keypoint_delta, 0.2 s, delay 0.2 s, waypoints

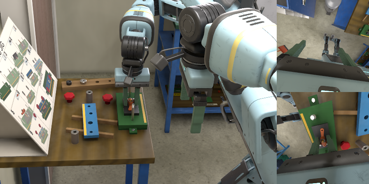R 12 828 1179, 0 100 0, -100 0 -9, 24. L 138 541 744, 0 100 0, -9 0 100, 110. Base. Camera 876, 3 56 83, 100 -5 0

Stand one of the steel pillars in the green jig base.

R500490500495500500505500500 L500500500
